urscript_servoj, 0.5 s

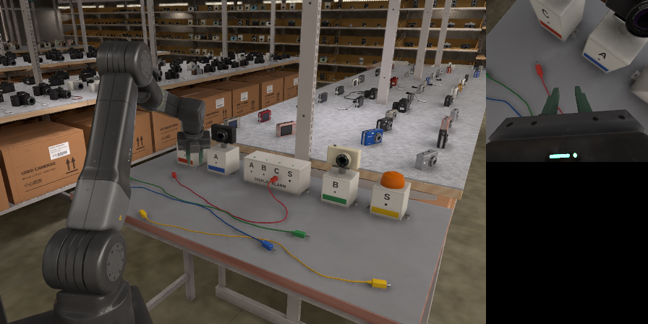R joints -55 45 65 9 46 -22, 483 532 91, 14 40 -91, 95 -32 1, 30. Torso joints 403. Base. Camera 42 -687 570, 43 83 -35, 89 -46 0
servoj([-0.9553, 0.7819, 1.1359, 0.1610, 0.8078, -0.3772])
rq_move(185)
set_torso([0.403])
set_base([0.000, 0.000, 0.0000])

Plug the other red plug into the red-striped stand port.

servoj([-1.0522, 0.8556, 1.0492, 0.2276, 0.8491, -0.5314])
